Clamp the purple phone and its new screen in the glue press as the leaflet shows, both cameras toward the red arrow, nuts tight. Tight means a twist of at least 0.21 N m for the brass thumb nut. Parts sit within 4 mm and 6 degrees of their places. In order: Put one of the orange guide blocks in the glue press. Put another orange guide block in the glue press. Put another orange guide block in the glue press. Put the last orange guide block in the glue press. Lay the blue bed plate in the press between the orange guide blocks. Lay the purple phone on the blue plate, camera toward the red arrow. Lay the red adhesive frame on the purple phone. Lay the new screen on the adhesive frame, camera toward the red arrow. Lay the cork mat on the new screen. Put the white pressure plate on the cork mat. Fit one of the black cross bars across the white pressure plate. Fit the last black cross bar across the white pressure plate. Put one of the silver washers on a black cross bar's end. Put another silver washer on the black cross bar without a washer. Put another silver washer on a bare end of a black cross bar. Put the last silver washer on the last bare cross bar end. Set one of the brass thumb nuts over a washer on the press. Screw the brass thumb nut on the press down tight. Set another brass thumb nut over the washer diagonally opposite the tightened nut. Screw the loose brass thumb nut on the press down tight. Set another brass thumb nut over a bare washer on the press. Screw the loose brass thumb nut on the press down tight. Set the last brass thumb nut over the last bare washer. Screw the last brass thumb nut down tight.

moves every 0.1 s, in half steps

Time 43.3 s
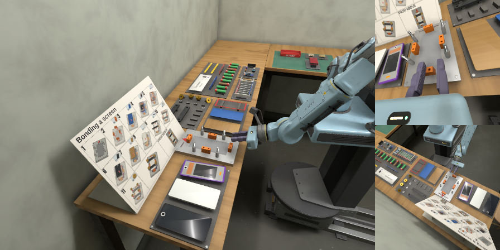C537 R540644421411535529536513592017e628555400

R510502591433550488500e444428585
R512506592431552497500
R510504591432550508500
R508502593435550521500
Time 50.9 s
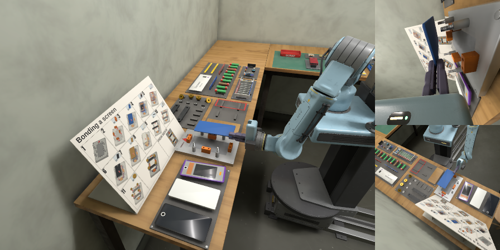C537 R534639410409507540506600498003e614561404

R465516440499500496500
R479526468499500496500
R492530490499498496500
R500520500
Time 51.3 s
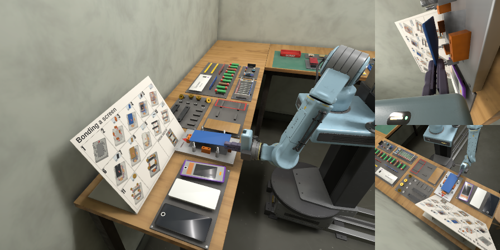C537 R531645404409510540510599497003e612567403

hold
hold
hold
R500498500
R500494502499500496500
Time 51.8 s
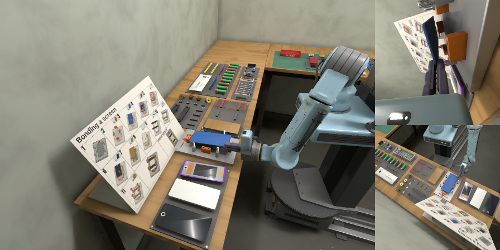C537 R531645404409510540510599497003e612567403

R499492504498500493500
R499492504498500493500
R499492504498498493500
R499492504498498493500
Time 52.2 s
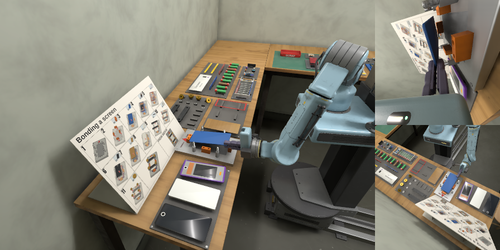C537 R531644405409515539515599495003e611563406

R499490504497500495500
R498492501497500495500
R498496501497498495500
R500502502
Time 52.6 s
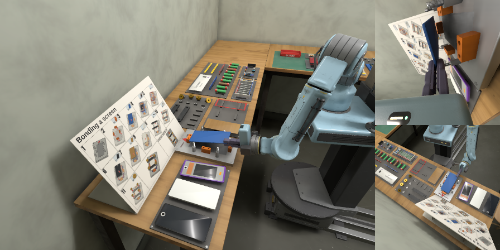C537 R530642406410521538519598493003e611559408

R500508500
R500510500
R500508500
R500508500
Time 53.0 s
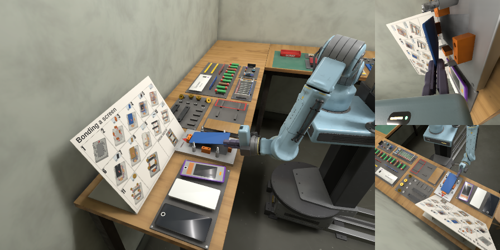C537 R530644406410521537520598493003e610560408

R500510500
R500510500
R500508500
R498506501
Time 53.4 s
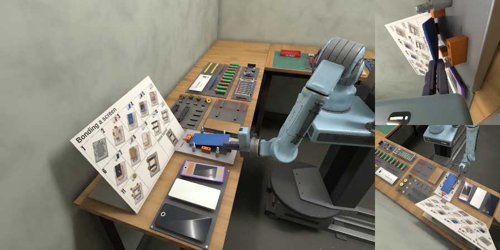C537 R530645406410521537520598493003e610562407

R496506501
R498506501
R500508500
R500510500
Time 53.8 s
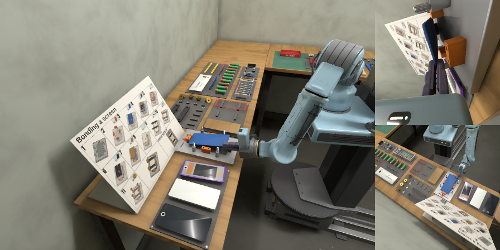C537 R530646406409520538519598494003e609564407

R500510500
hold
hold
hold
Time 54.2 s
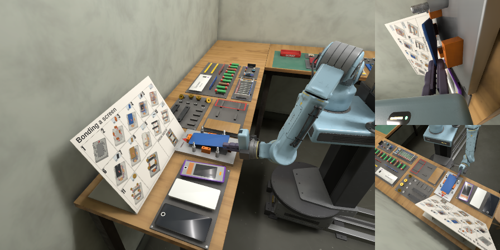C537 R530647406409519538518598494003e610564406

R500508500493500488513
R500510500491500479500
R502512500489500477500
R502510500491500479500
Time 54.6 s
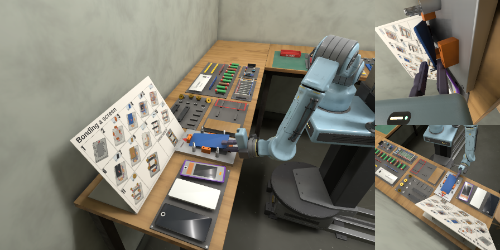C537 R530649406413533537531595489019e607561410

R502512499491500479500
R502512499491500479500
R502510500493500480500
R502512500495500480500
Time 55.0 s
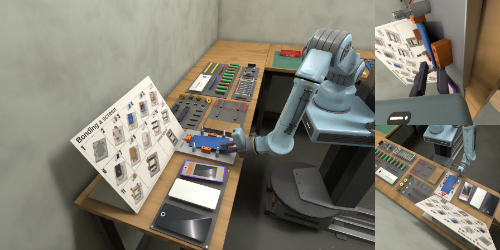C537 R531651406418546535543589484019e604557416

R502514499492500482500
R505514497492500482500
R509508496
R516508494499500496500
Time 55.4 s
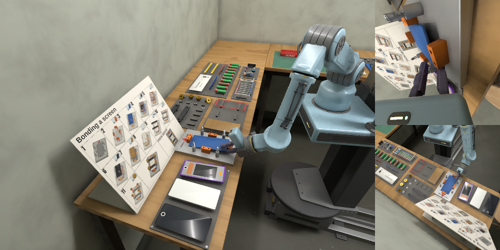C537 R531653405424557532553582480019e602555420

R523508489
R521508489
R515508491
R509508496
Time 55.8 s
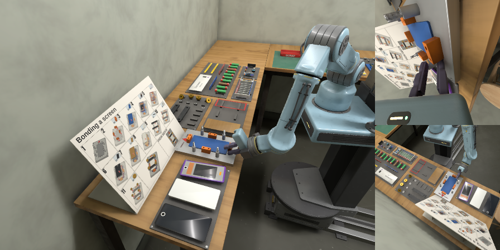C537 R534653404424556533553583479019e603554419

hold
hold
R509488496
R514472495
R509474498
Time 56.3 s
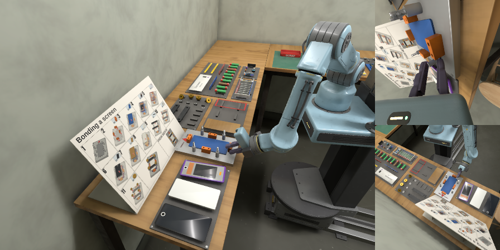C537 R536650403424557532553582480019e605552420

R502492500
hold
hold
hold
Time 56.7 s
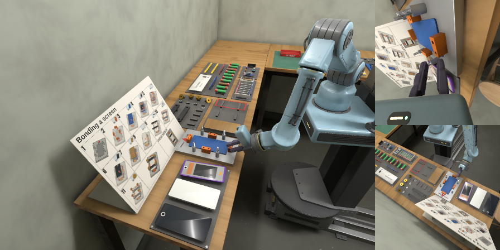C537 R536649403425557532554582480019e605551420

hold
R500498500e503502505
Re504504507
Re508506508
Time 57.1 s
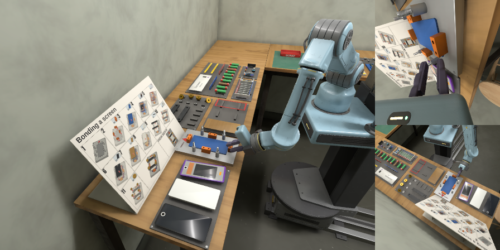C537 R536649403425557532554582480019e606551421

Re510508509
Re512510511
Re511512513
Re513514514
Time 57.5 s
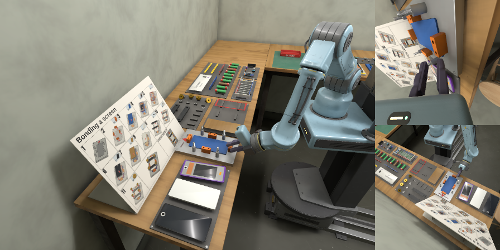C537 R536649403425557532554582480019e608554423

Re513514514
Re513514514
Re513516514
R500500500e513516514
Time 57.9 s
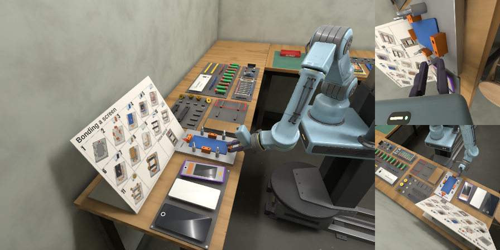C537 R536649403425557532554582480019e611557426

Re511516513
Re510514511
R500502502e508512508
Re505510505
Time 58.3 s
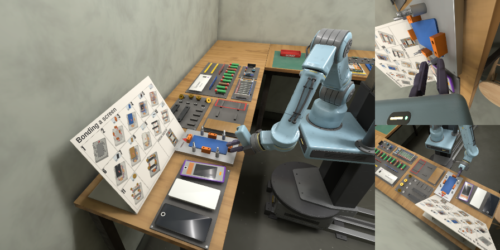C537 R536649403425557532554582480019e613560429

hold
hold
hold
hold
hold
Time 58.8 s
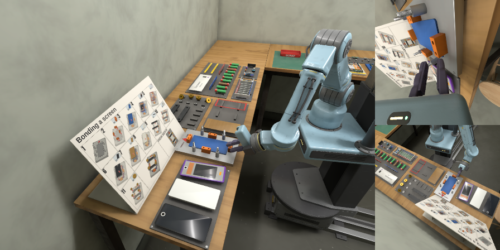C537 R536649403425557532554582480019e613560429

R482486483503498505497
R460472463503498511500
R445480449504498516500
R434492440506496518500
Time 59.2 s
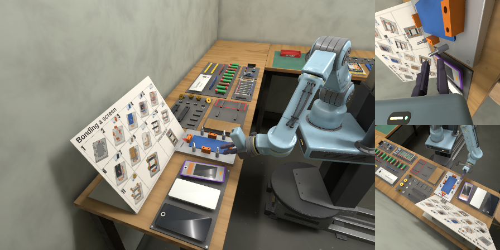C537 R527645395420550533547587483016e612565425

R429502437505496520500
R433504438505496520500
R445516449504496517500
R462524464503498513500
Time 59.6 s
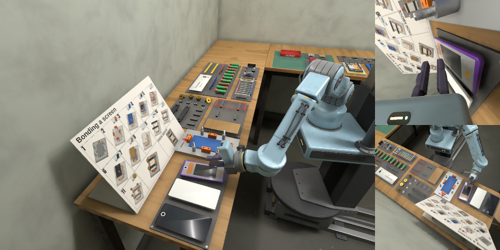C537 R514647384414539532537592487016e607580415

R480520481
R494510492
R500504500
hold
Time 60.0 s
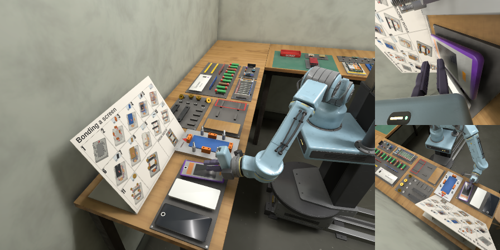C537 R512650381413536532534593488016e606585412

hold
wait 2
R498504500
R496514501
R496516501498498501500
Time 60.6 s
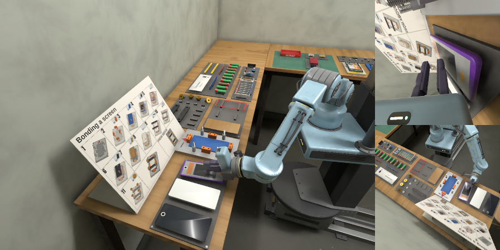C537 R511651381412536532534593488016e605586412

R498510500
R500506500500500500500
hold
R507506498
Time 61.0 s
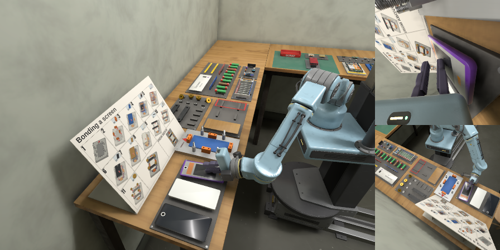C537 R511652381412535531533594488016e605587412

R516506494
R525504492
R525504492
R525504492
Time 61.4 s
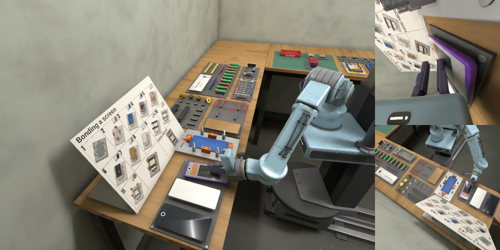C537 R516652380412535531533594488016e608585411

R525504492
R520504493
hold
hold
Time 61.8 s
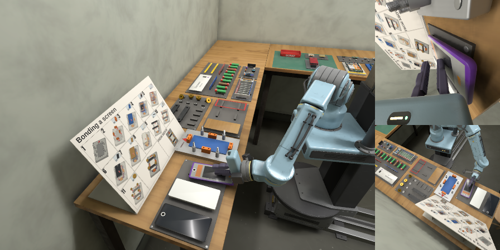C537 R519652379412535532533594488016e610584410

hold
R500496500
R505492497500500500500
R527492484502500509500
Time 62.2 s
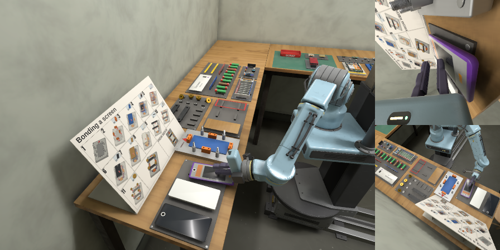C537 R520651378412535532532594488016e610583410

R547494466506498518500
R560496457507498520500
R559498461507498520500
R552502465507498520500
